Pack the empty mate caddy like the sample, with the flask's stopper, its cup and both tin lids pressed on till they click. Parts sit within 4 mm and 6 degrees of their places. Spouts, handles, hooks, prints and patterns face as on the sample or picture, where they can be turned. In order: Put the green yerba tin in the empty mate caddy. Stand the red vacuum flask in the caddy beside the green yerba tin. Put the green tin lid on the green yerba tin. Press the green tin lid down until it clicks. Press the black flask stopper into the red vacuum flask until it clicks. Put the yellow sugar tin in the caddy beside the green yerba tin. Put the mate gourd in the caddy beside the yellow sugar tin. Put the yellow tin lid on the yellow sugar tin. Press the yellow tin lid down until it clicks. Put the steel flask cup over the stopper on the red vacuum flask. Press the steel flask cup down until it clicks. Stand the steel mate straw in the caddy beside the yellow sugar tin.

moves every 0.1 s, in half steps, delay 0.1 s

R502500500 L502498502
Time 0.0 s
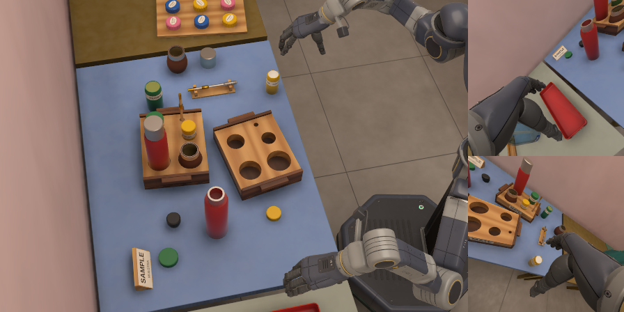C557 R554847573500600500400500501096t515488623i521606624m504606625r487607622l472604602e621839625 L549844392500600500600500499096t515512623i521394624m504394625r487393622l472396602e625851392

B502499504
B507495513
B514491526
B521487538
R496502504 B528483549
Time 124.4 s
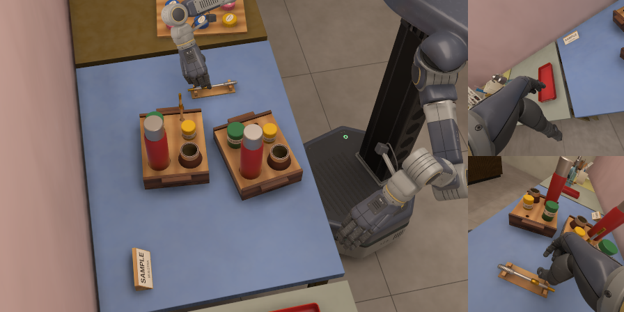C557 R482888579530595506521499402015t515526624i516568625m506544575r490540566l479539559e519842646 L580844427500600500587500549096t515512623i521394624m504394625r487393622l472396602e646852464

R491534535502500498500
R497522514502500498500
R500510502
R502502500
hold
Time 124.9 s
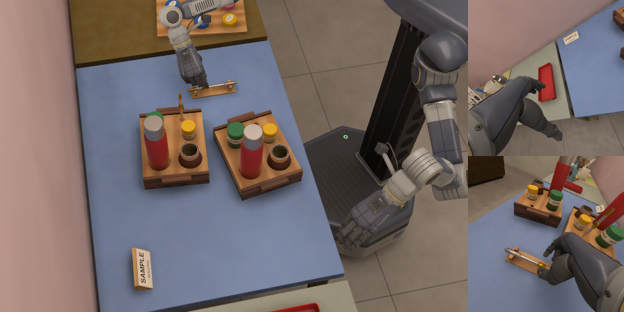C557 R480895585532594507521500402015t515526624i516568625m506544575r490540566l479539559e520845646 L580844427500600500587500549096t515512623i521394624m504394625r487393622l472396602e646852464

hold
hold
hold
R502498498
hold
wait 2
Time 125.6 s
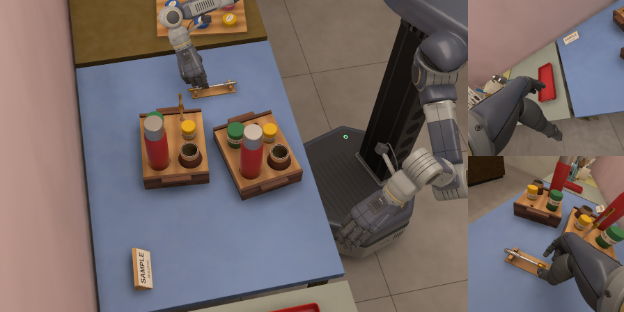C557 R480895584532594507521500402015t515526624i516568625m506544575r490540566l479539559e520845645 L580844427500600500587500549096t515512623i521394624m504394625r487393622l472396602e646852464

R500514500500502500500t500504500i500496500
R500528500500504500500
R502532502t500504500i500496500
R502530502t500503500i500496500
R502518500t500503500i500496500
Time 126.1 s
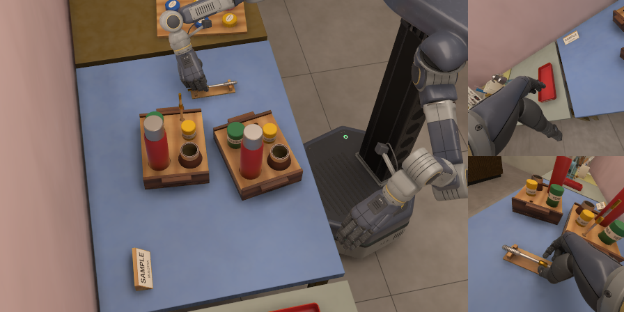C557 R480901584533594506520500402009t515530624i516564625m506543575r490540566l479539559e520847645 L580844427500600500587500549096t515512623i521394624m504394625r487393622l472396602e646852464

Rt500503500i500496500
Rt500503500i500496500
Rt500503500i501496500
Rt500504500i501495500
Rt500503499i500496499m500500499r500500499
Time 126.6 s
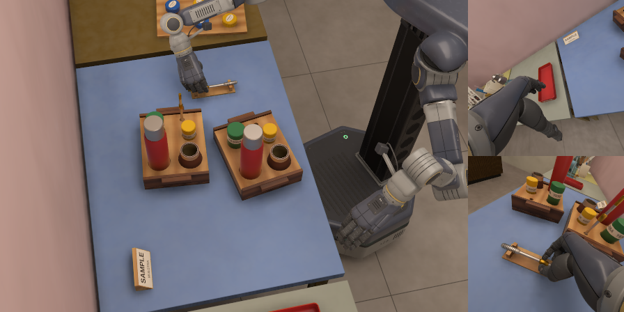C557 R480902584532594506520500402003t515533624i516559626m506543575r490540566l479539559e520848644 L580844427500600500587500549096t515512623i521394624m504394625r487393622l472396602e646852464

Rt501509497i501491496m500500497r500500497l500500498
R502488502t501514495i502486494
R502478502500498502500t501515495m500500497r500500497l501500497
R508470497497492512500t501515495i502486495m500500497r500500497e501486518
R517466491494482525500m500500497r500500497l501501497
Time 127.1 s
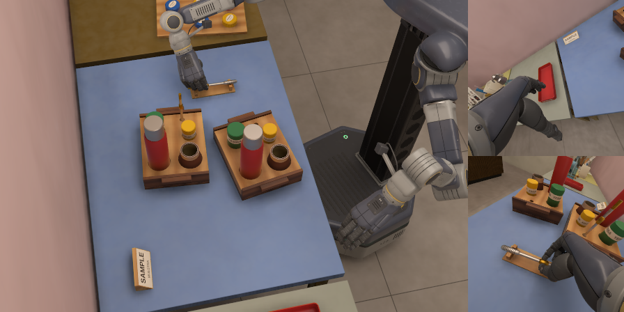C557 R480900584531595507521500402001t515535624i516557625m506544571r490540563l479539557e520848645 L580844427500600500587500549096t515512623i521394624m504394625r487393622l472396602e646852464

R533450480487470539500m500500497r500500497
R546432469480460550500t502515495m500500497r500500497l500500498
R555424462474456554500m500500497r500500497l500500498e523502546
R559426458468454554500e523508538
R561430455464452551500m500500497r499501498l500501498e526520528
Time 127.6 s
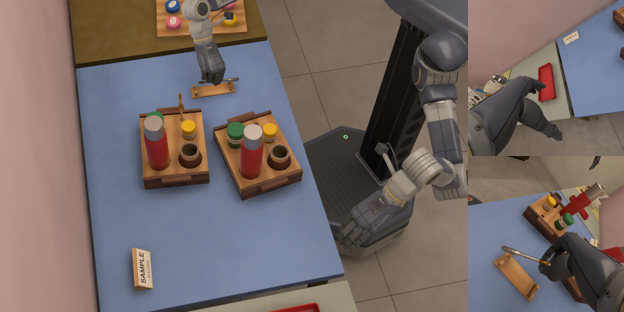C557 R489884576488599493552500415001t515535624i516557625m507544567r491540558l479540553e525847656 L580844427500600500587500549096t515512623i521394624m504394625r487393622l472396602e646851464

R561438453459452547500e527532516
R562446449455452543500e529544508
R566452447451454540500m500501498r500502499l500501499e532554498
R568460445446454534500e535562485
R568470441444452530500e536568473
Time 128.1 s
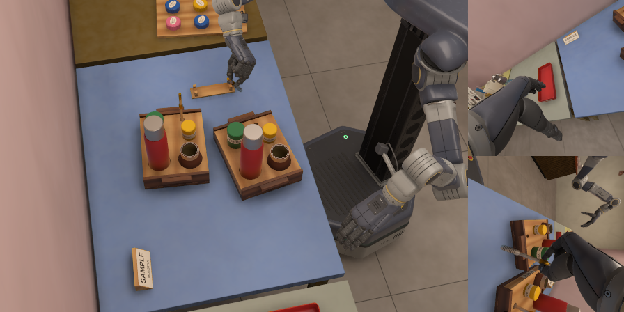C557 R505867560463574443584500446001t515535624i516557625m507545563r490542556l478541551e533856661 L580844427500600500587500549096t515512623i521394624m504394625r487393622l472396602e646852464

R568482441444454524500e537570461
R564494443447458520500e535564455
R545502461461468513500
R524510478474480506500
R512516493486490503500
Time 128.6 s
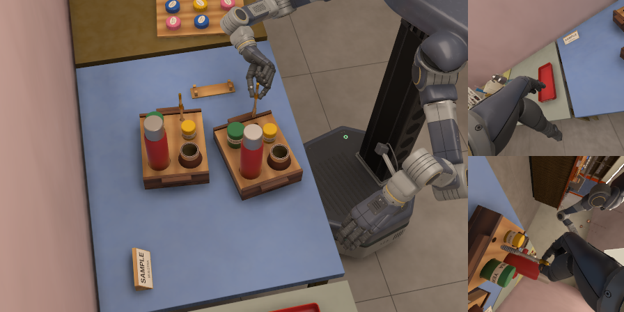C557 R521863544481534408598500479001t515535624i516557625m507545563r490542556l478541551e543873652 L580844427500600500587500549096t515512623i521394624m504394625r487393622l472396602e646851464

R504520500
R500514502
R500506502502500500500
hold
hold
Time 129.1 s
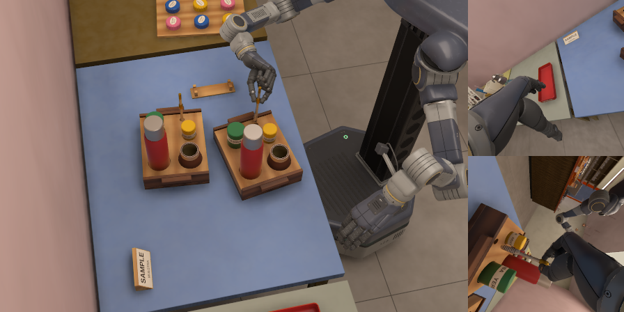C557 R521866543483531406598500482001t515535624i516557625m507545563r490542556l478541551e546876650 L580844427500600500587500549096t515512623i521394624m504394625r487393622l472396602e646851464

hold
hold
R500498504
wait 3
R500508504506494498500
R498518504512490495500
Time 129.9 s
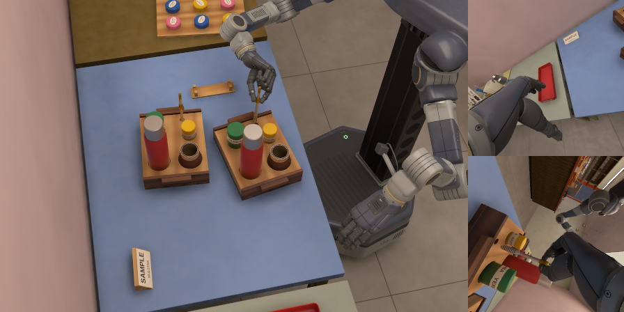C557 R521866544483531407598500482001t515535624i516557625m507545563r490542556l478541551e545876650 L580844427500600500587500549096t515512623i521394624m504394625r487393622l472396602e646851464

R498522502510492495500
R500522502
R502514502
Rt504515495r500501499
R500506502
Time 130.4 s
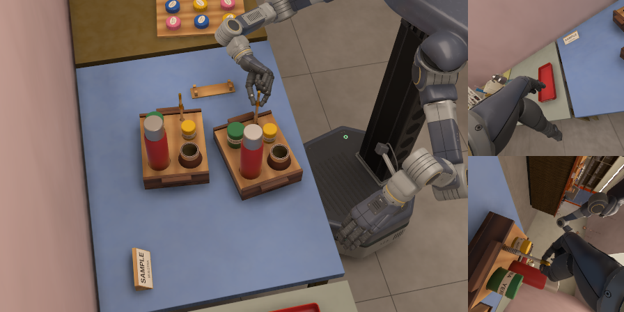C557 R521871544489537408599498487001t513535624i516557625m507545563r490542556l478541551e543875649 L580844427500600500587500549096t515512623i521394624m504394625r487393622l472396602e646851464

Rt507515495
R500504502
R500496502
R500488502
R502484502
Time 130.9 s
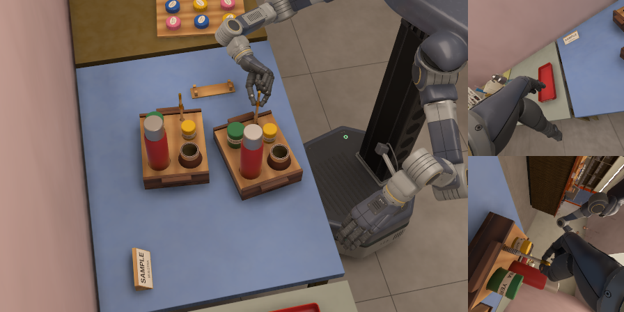C557 R521871544489537408599498487001t515535624i516557625m507545563r490543556l478541551e543875649 L580844427500600500587500549096t515512623i521394624m504394625r487393622l472396602e646852464

R502482502e488488505
R502486502t501515495
hold
hold
hold
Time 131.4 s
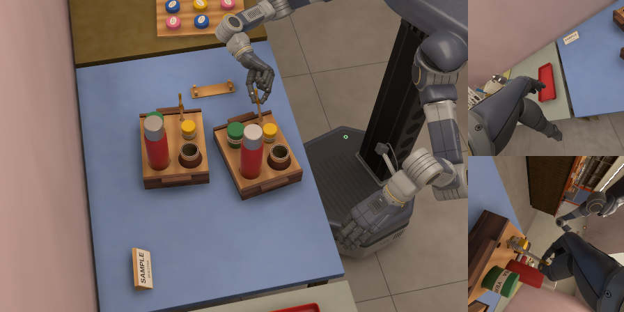C557 R521868544489537408599498487001t517535624i516557625m507545563r490543556l478541551e541873650 L580844427500600500587500549096t515512623i521394624m504394625r487393622l472396602e646851464

R500500502496496498500
R498502502488490497500
R498504502478478498500
R496506502470468498500
R494508500466462499500
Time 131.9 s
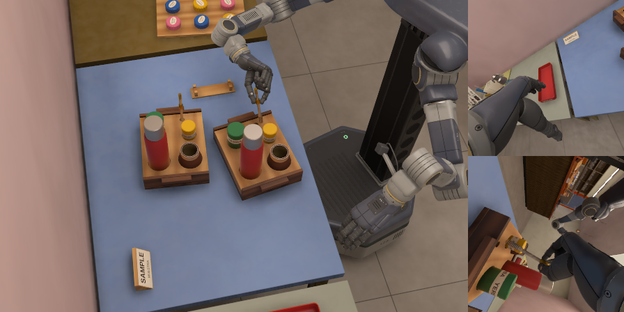C557 R521868544498529404600496496001t517535624i516557625m507545563r490543556l478541551e541874647 L580844427500600500587500549096t515512623i521394624m504394625r487393622l472396602e646851464

R494510498464462501500
R498510498472472502500e490508441
R500508498484484501500t500514495e517530425
R502514500492490501500e532538421
R502520502e531530436
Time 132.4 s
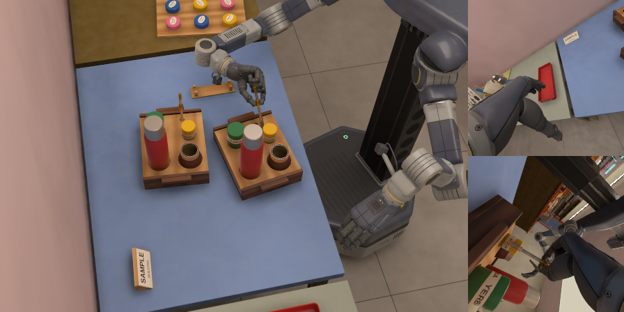C557 R521870543525503403597499525001t517535624i516557625m507545563r490543556l478541551e539877632 L580844427500600500587500549096t515512623i521394624m504394625r487393622l472396602e646851464

R500516502e521518460
R500506502e509506483
R500502504
hold
hold
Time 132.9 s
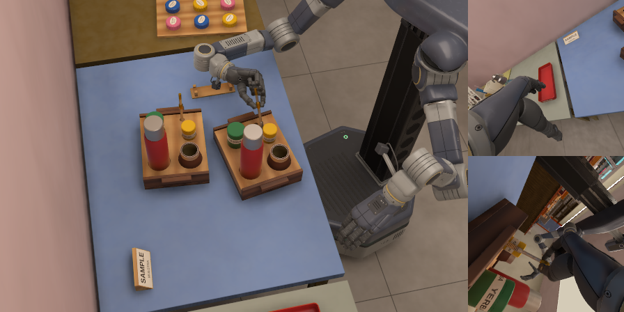C557 R521873543527502404596499527001t516535624i516557625m507545563r490543556l478541551e544881623 L580844427500600500587500549096t515512623i521394624m504394625r487393622l472396602e646851464

R502506500e505504490
R502512500502502500500e513508481
R502512500
hold
Rt501509497
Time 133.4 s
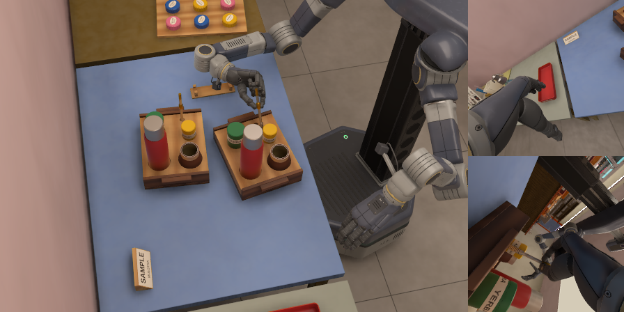C557 R521875543527502404596499527000t515541622i517551623m507545563r490543556l478541551e546882621 L580844427500600500587500549096t515512623i521394624m504394625r487393622l472396602e646851464

hold
Rt500498502i500502502m500498512r500497511l501498509
Rt500499502
Rt500500502i500500502
Rt500503501i500497500r500500502
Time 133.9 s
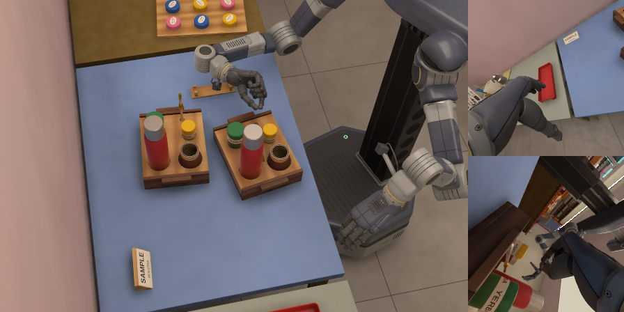C557 R521875543526503404596499526000t515539624i517553625m507543572r490540564l479539558e546882621 L580844427500600500587500549096t515512623i521394624m504394625r487393622l472396602e646851464

Rt500502499i500497499
Rt501510497i501490497m500501498r500500498l500500499
Rt502511496i502489496m500500497r500500497l500500497
Rt501505499i501495499m500500497r500500497
Rm500500497r500500497l500500498
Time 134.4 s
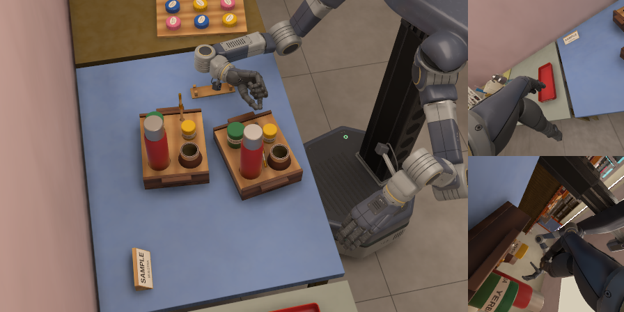C557 R521875543526503404596499526000t515541624i517551625m507544573r490540565l479539558e546882621 L580844427500600500587500549096t515512623i521394624m504394625r487393622l472396602e646851464

Rt501503499i500501500r500501499
Rm500500501r500501501l500500501
Rt500504499r500500502l500500502
Rm500500503r500500502
Rt500504499
Rt501503499i500502500r500500501l500500501
Rm500500501r500500501
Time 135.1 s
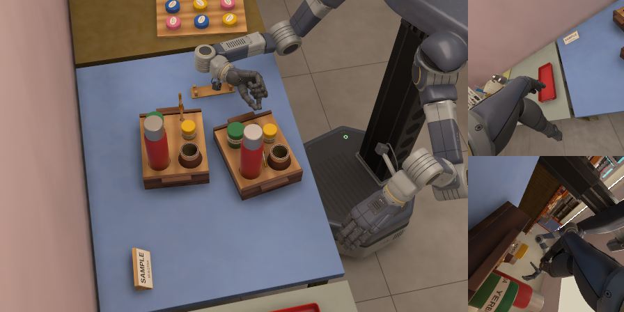C557 R521875543526503404596499526000t515539625i517550625m507543573r490541565l478539559e546882621 L580844427500600500587500549096t515512623i521394624m504394625r487393622l472396602e646851464

hold
Rt500504499i500501500
hold
hold
hold
hold
Rt501503499
Ri500502500
hold
Rt500504499i500501500
hold
hold
hold
Ri500502500
Rt501503499
hold
Rt500503499
Ri500501500
Rt500504499
hold
hold
Rt500503499
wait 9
R504490502506508500500
R506480502514518497500
R508472503522528496500i500502500
R506478504516520497500
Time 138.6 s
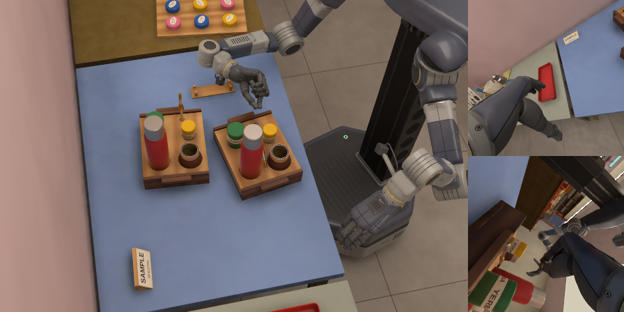C557 R521872543518510402598496517000t514539625i518550625m507543574r490541565l478539559e548884622 L580844427500600500587500549096t515512623i521394624m504394625r487393622l472396602e646851464

hold
hold
R500500502500500500500
hold
Rm500500499
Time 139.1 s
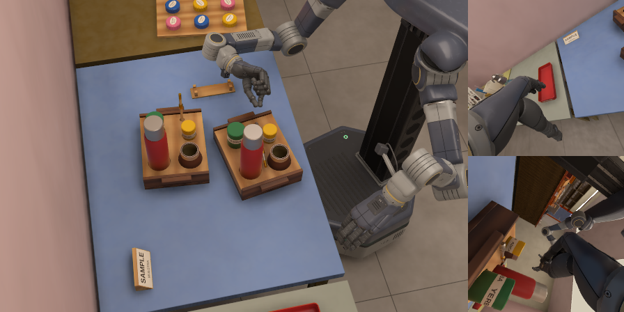C557 R522871543512515402599494511000t514539625i518550625m507543574r490541565l478539559e551886623 L580844427500600500587500549096t515512623i521394624m504394625r487393622l472396602e646851464

hold
hold
hold
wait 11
R502494502504506500500t500502499i500503501
R504488502512514497500t500496500i499509502m500500501
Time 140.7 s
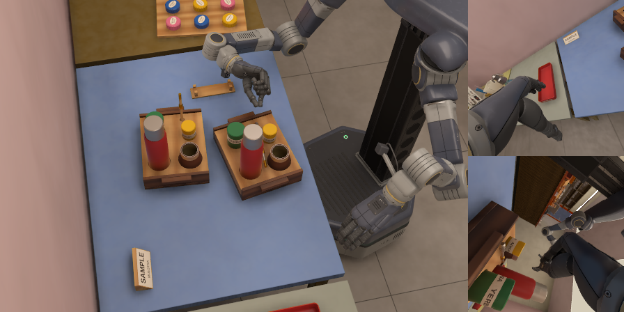C557 R522871543511515402599494510000t514539625i518550625m507543573r490541565l478539559e551886623 L580844427500600500587500549096t515512623i521394624m504394625r487393622l472396602e646851464

R506480502522524496500t500487500i498518502
R508474499530536494500t500484500i497519500r500500501
R512468497537544491500i498515499
R512464495543548491500
R510462493547548489500t501499500i500503499
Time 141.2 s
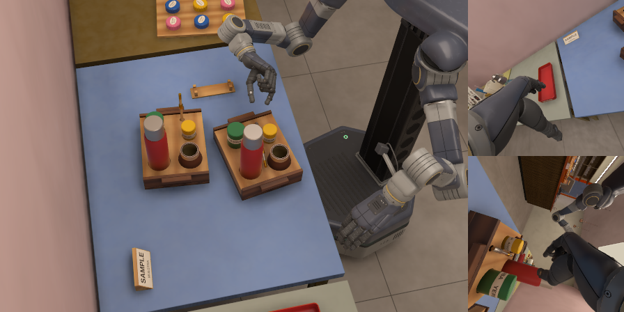C557 R523865542483541410597490478018t514523624i515569626m507543574r490541566l478539559e556888625 L580844427500600500587500549096t515512623i521394624m504394625r487393622l472396602e646851464

R510462493545548489500
R508466493541544489500
R508470493537538487500i499499500
R506478496527528490500
R504486500516516493500t500501500i500499500
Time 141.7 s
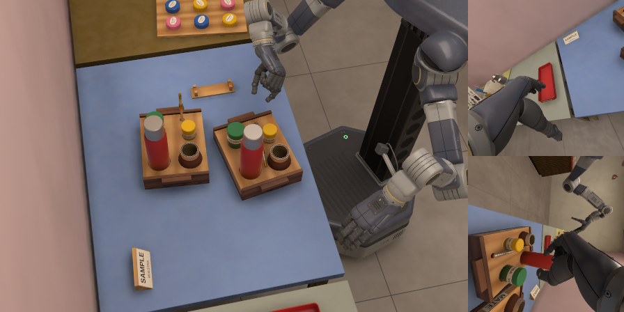C557 R523857541459573445579499439019t515523624i515571626m507543574r490541566l478539559e544881621 L580844427500600500587500549096t515512623i521394624m504394625r487393622l472396602e646851464

R502492502506508496500
R500498504502502500500
hold
hold
R502498502e496498506
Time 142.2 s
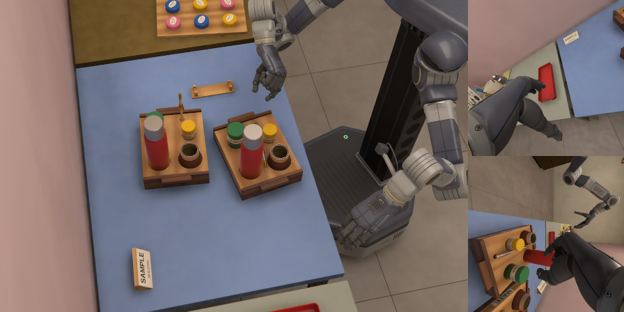C557 R524856541458577451576500435018t515524624i515570626m507543574r490541566l478539559e539878619 L580844427500600500587500549096t515512623i521394624m504394625r487393622l472396602e646851464

Re486488525
Re473478544
Re470472554
Re468466556
Re468460556
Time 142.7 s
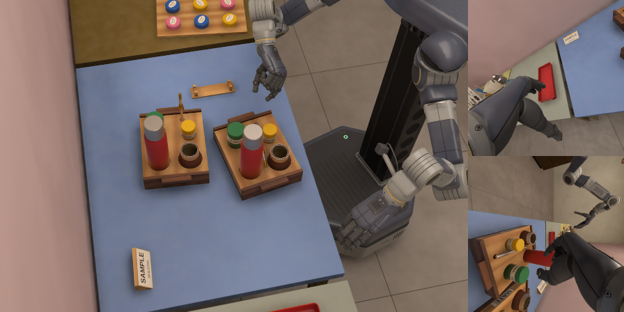C557 R524856541458577451576501435018t515524624i515570626m507543574r490541566l478539559e535873627 L580844427500600500587500549096t515512623i521394624m504394625r487393622l472396602e646851464

Re470454556
Re472448554
Re472442554
Re474436552
Re481446540
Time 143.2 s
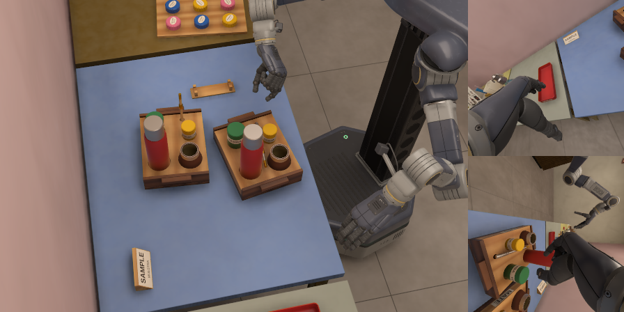C557 R524856541458577452576501435018t515524624i515570626m507543574r490541566l478539559e526860642 L580844427500600500587500549096t515512623i521394624m504394625r487393622l472396602e646851464

hold
hold
hold
hold
Rt499496501i499506501
Rt500484502i499518502
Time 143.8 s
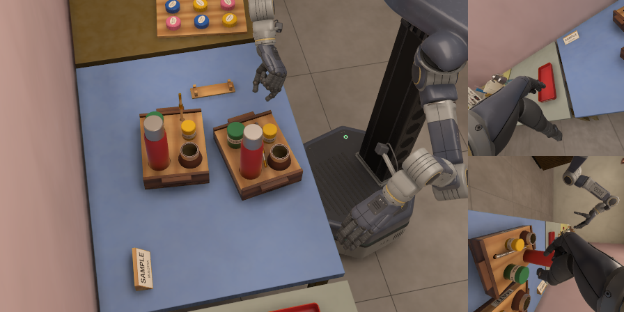C557 R524856541458577451576500435018t515524624i515571626m507543574r490541566l478539559e524853647 L580844427500600500587500549096t515512623i521394624m504394625r487393622l472396602e646851464

Rt500473501i500526500
Rt501470497i501526496
Rt500480496i501517496
hold
hold
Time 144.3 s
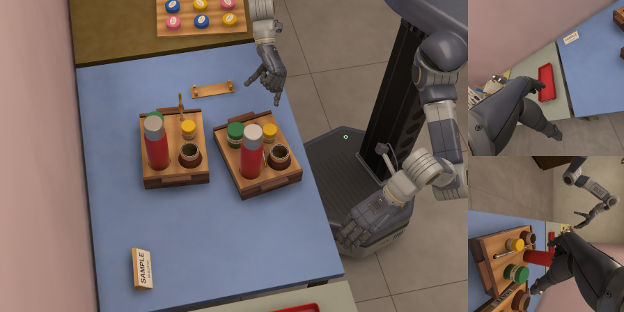C557 R524856541458577451576500435068t515490623i515603625m507543574r490541566l478539559e524853647 L580844427500600500587500549096t515512623i521394624m504394625r487393622l472396602e646851464

hold
hold
hold
R498492500502508498500t500513502i500493502
R494486496504520496500t501516500i500489502
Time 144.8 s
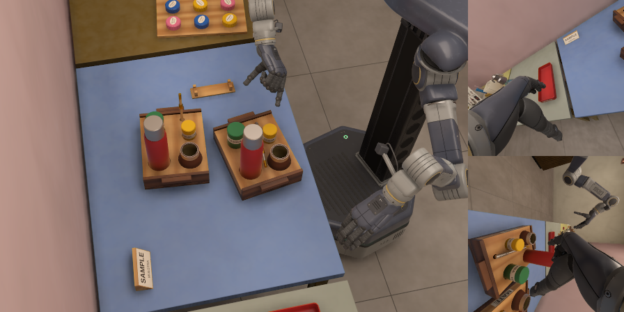C557 R524856541458577452576500435071t515489623i515605624m507543574r490541566l478539559e524853647 L580844427500600500587500549096t515512623i521394624m504394625r487393622l472396602e646851464

R479486491507538491500t500515496i500488501e477464486
R465492487511554487500t500512489i500489495
R453504481513564483500t501512484i500490490
R448514478511568479500t501511487i501488483
R450520476506570477500t501513493i501489487
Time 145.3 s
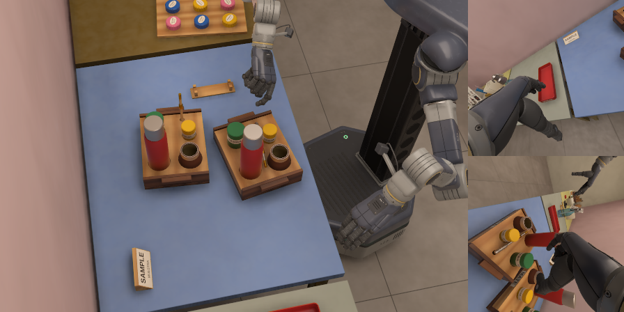C557 R514856538452586480540501408035t516514611i515584618m507543574r490541566l478539559e518844641 L580844427500600500587500549096t515512623i521394624m504394625r487393622l472396602e646852464

R454524477504572478500i501490493
R462528477502572478500t501510499i501490498e490488443
R472530476498570478500t500502500i500497500e494492444
R482530475496570478500t499498499i500498499m500500499r500500499
R494532474492572478500t499495500i500497500m500500501r500499500
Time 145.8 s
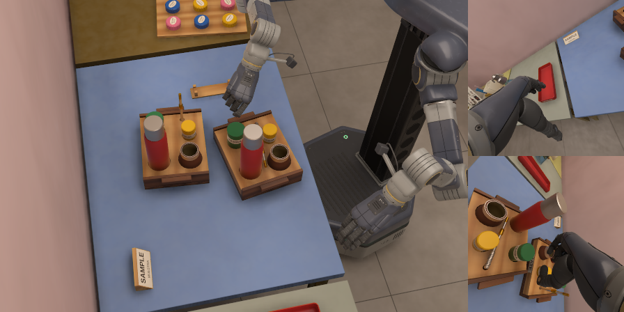C557 R504863532470595510474502403016t517526607i517570608m507543574r490541566l478539559e515841627 L580844427500600500587500549096t515512623i521394624m504394625r487393622l472396602e646851464

R508534473491572481500t501501500i501495500
R522538474489570483500t501503500
R538538475485570483500t501504500e518524441
R554538476483570485500t500500499e522526440
R566536477483566489500t500502499i500496499m500500498r500501499
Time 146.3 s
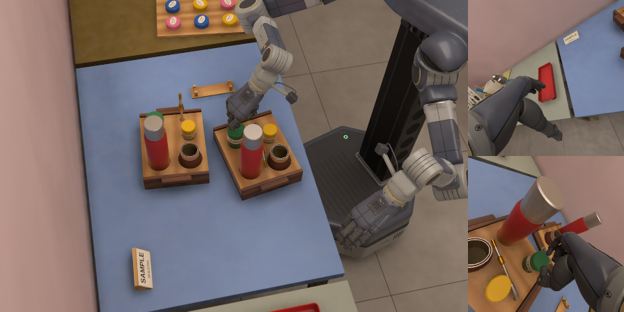C557 R511874525496599511420503440013t517527606i518566607m507543575r490540566l478539559e518846610 L580844427500600500587500549096t515512623i521394624m504394625r487393622l472396602e646851464

R569534481485556491500t500501500i500499500m499500500r500501500
R551524488490540495500i500498499m499500500
R530516496492524499500t500501501i499502501m500500501
R514508499496512498500
Ri500501501
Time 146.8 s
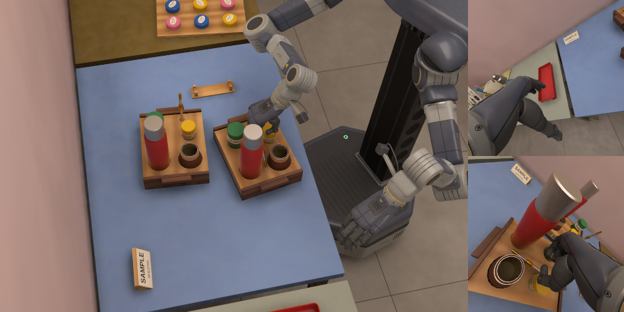C557 R524881520503600501403503475011t517528606i518564608m506543574r490541566l478539559e525853598 L581844427500600500587500549096t515512623i521394624m504394625r487393622l472396602e646851464

R500498502500500500500
hold
hold
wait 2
R502508498504496502500
R504518494508492505500
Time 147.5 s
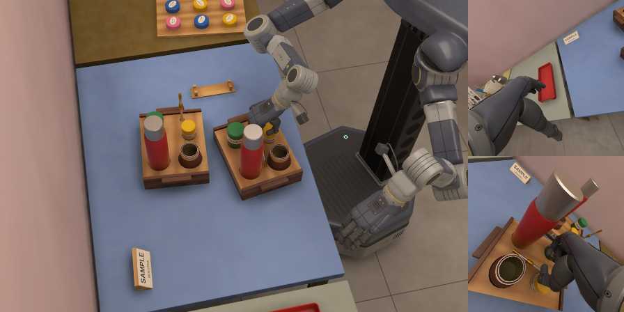C557 R524881520504600501403504475010t517529607i518565608m506543574r490541566l478539559e525854597 L580844427500600500587500549096t515512623i521394624m504394625r487393622l472396602e646851464

R506524494508492505500
R504530496506494504500
R502534498e504506500
R500536502e502506504
R500536502e505512508
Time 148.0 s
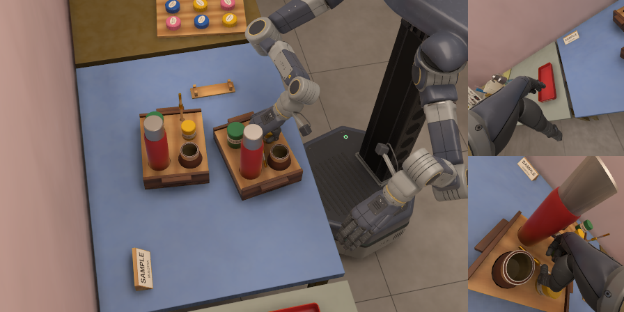C557 R525889518500600507405502470010t517529607i518565608m506543574r490541566l478539559e526854596 L580844427500600500587500549096t515512623i521394624m504394625r487393622l472396602e646851464

R502534502
R502528502
R500524504
R500518504
R500514504
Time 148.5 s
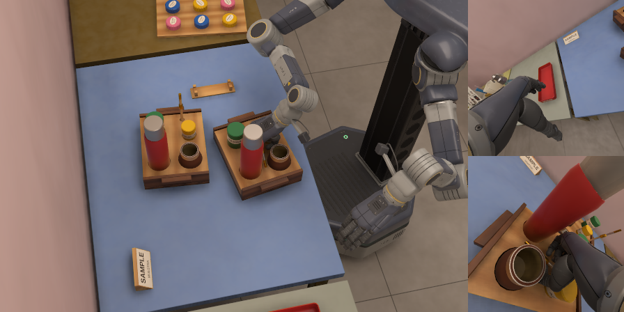C557 R525898518500600507405502470010t517529607i518565608m506543574r490541566l478539559e528858597 L580844427500600500587500549096t515512623i521394624m504394625r487393622l472396602e646851464

hold
R502506502
Ri499501501
hold
Rt500504500i500497501
Rt500505500
Ri500496501
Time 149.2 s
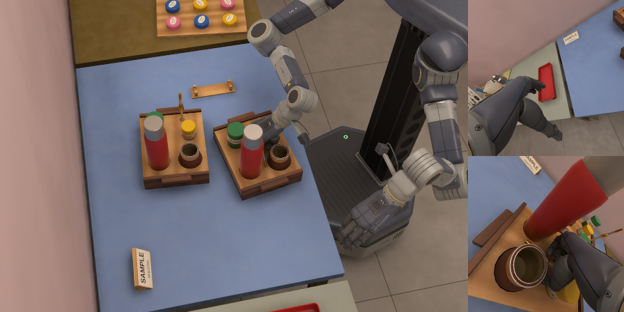C557 R524898518499600506405501470008t517531607i518563607m506543574r490541566l478539559e528859598 L580844427500600500587500549096t515512623i521394624m504394625r487393622l472396602e646851464

Ri500496501
R506506504502498500500t500502500i500496501
Ri500496501
Rt501498499i500500501
Rt501500498i500498499m500500499r500500499
